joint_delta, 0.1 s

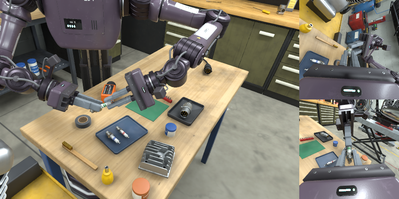R joints 30 19 -26 103 -68 -5 -159, 480 87 193, 11 94 -31, 94 0 34, 23. L joints 62 74 -68 113 -35 34 -53, 477 124 202, 14 -90 -41, -31 -43 85, 11. Torso joints 769. Base. Camera 968 176 588, -79 10 -60, 8 99 7

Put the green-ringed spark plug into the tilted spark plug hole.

R496500500502504495500515 L499500500500502504500489 B500500500
